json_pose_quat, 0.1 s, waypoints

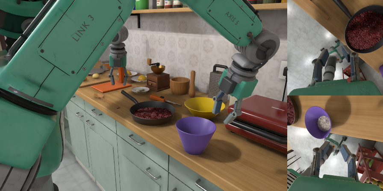R 538 -115 196, -7 30 -95, 19 -93 -31, 34. L 349 376 179, -1 11 -99, 94 -33 -4, 40. Base. Camera 140 -590 469, 30 89 -34, 94 -33 -2
{"right": {"position": [0.538, -0.115, 0.196], "rotation": [0.154, -0.983, -0.101, 0.021], "gripper": 0.034}, "left": {"position": [0.349, 0.376, 0.179], "rotation": [0.047, -0.815, -0.576, -0.030], "gripper": 0.040}, "base": [0.000, 0.000, 0.000]}

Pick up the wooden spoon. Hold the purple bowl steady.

{"right": {"position": [0.555, -0.077, 0.168], "rotation": [0.146, -0.985, -0.094, 0.017]}, "left": {"position": [0.342, 0.465, 0.158], "rotation": [0.057, -0.737, -0.672, -0.042]}, "base": [0.000, -0.001, 0.000]}
